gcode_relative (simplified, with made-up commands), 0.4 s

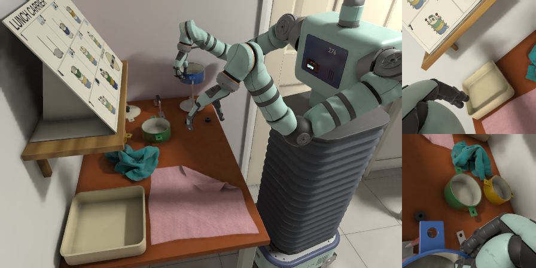R 426 -456 191, -26 -13 -96, 89 34 -29, 0, tips 13 34 104, 19 44 105, 4 47 104. L 554 79 306, 1 0 -100, -100 0 -1, 81, tips 13 10 103, 18 -89 104, 3 -90 105. Base. Camera 831 684 753, -32 -74 -59, -92 39 1

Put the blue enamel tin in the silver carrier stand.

T1 G91 G1 X0.0 Y-0.2 Z-9.6 A0.6 B-0.1 C0.7 S0.0
